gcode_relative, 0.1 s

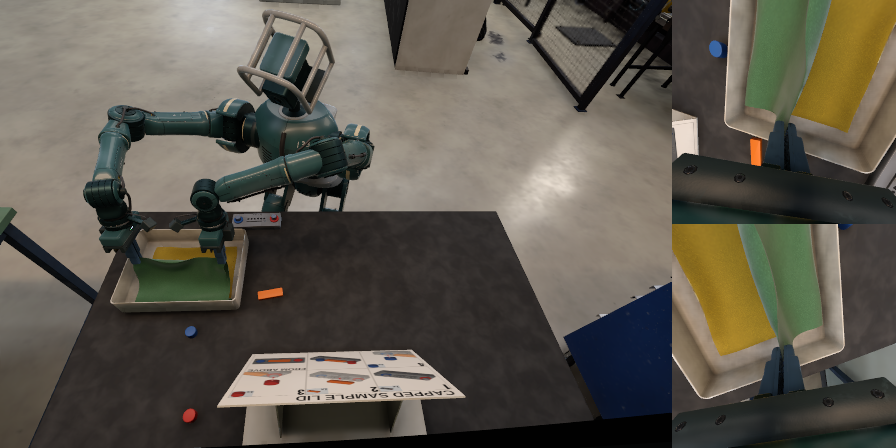R 577 -261 105, 23 7 -97, 92 30 24, 3. L 508 -46 104, 23 7 -97, -92 -30 -24, 3. Base. Camera 871 337 863, -60 -12 -79, -27 96 6

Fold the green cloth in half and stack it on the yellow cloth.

T1 G91 G1 X-9.5 Y-2.9 Z-9.4 A-0.3 B1.3 C0.0 S0.0
T2 G91 G1 X-8.9 Y-2.6 Z-9.3 A-0.5 B1.6 C0.0 S2.3
